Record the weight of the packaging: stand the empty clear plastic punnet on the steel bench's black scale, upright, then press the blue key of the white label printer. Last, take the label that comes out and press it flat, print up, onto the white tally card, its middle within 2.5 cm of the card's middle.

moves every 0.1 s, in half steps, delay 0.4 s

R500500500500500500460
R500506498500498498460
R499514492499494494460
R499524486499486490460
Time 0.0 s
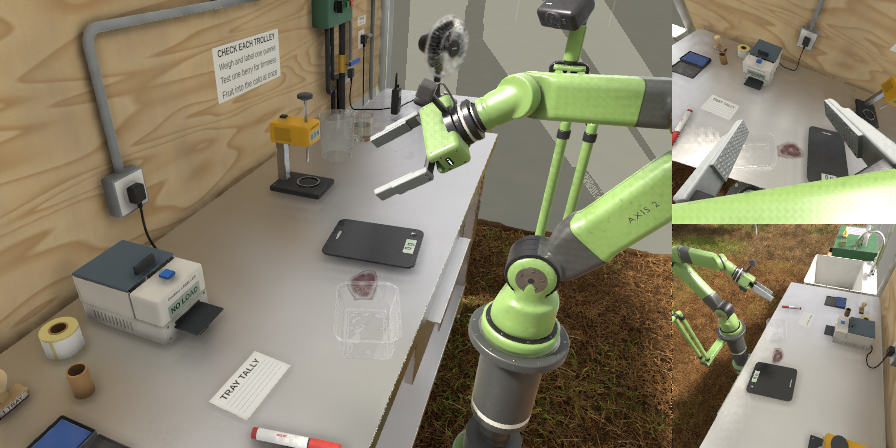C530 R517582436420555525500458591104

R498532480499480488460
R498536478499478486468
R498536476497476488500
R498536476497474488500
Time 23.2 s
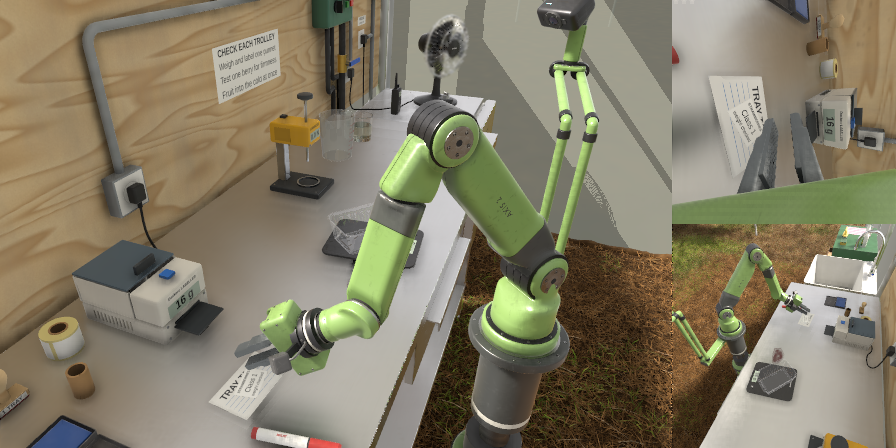C530 R459649396418555519447416512018

R510484499
hold
hold
hold
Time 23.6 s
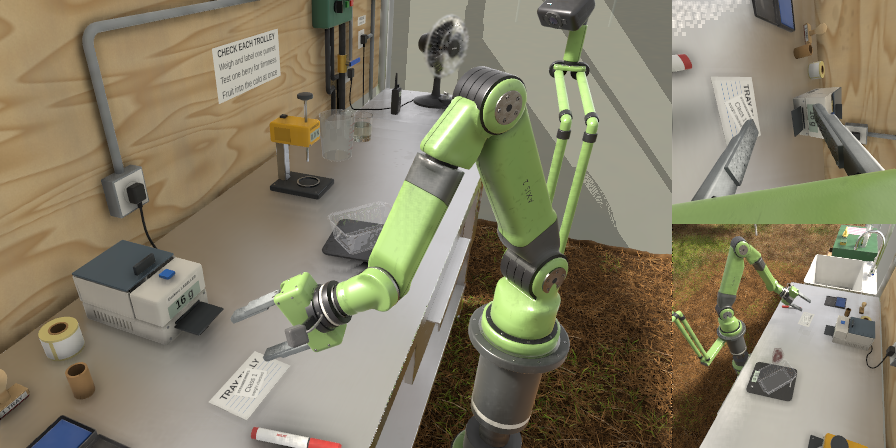C530 R466634394418555518447416512081

hold
hold
hold
hold
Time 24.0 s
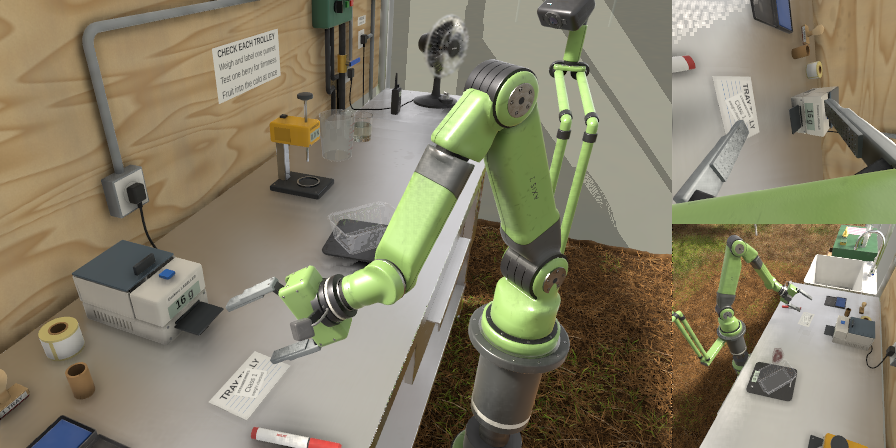C530 R467632394418555518447416512104

hold
hold
hold
hold
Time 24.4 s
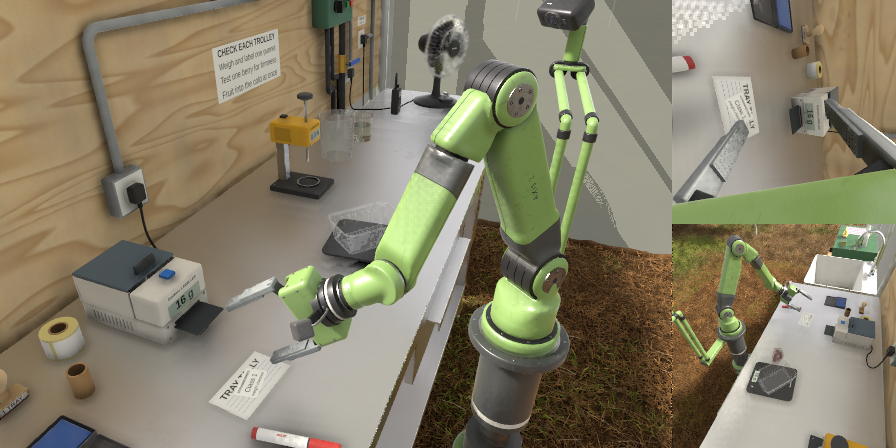C530 R467632394418555518447416512104

hold
hold
hold
hold
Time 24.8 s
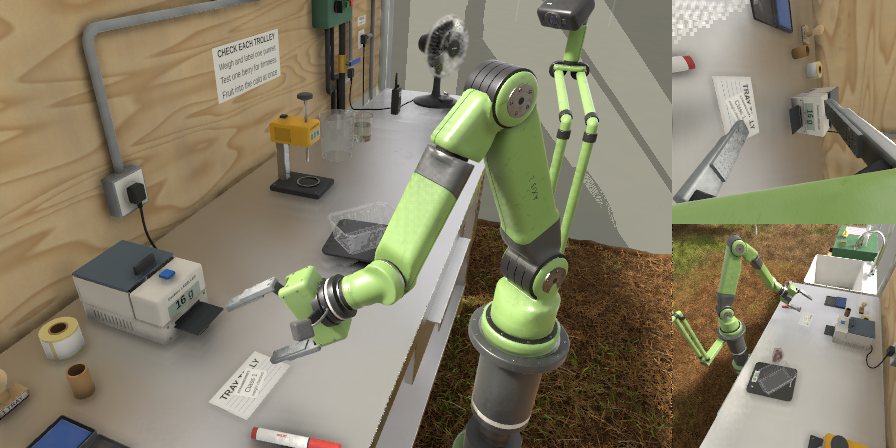C530 R467632394418555518447416512104

done
